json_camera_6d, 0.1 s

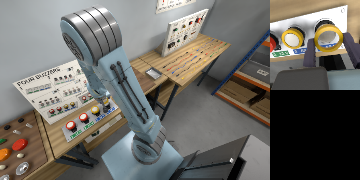R -218 76 694, -17 47 87, 76 -50 42, 47. Base. Camera 1467, 0 -64 -77
{"arm": {"position": [-0.218, 0.076, 0.694], "rotation": [-0.628, -0.729, 0.272, 0.759, -0.497, 0.421], "gripper": 0.047}, "base": [0.000, 0.000, 0.000]}

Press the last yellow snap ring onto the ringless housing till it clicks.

{"arm": {"position": [-0.219, 0.078, 0.695], "rotation": [-0.629, -0.728, 0.272, 0.758, -0.497, 0.423], "gripper": 0.036}, "base": [0.000, 0.000, 0.000]}
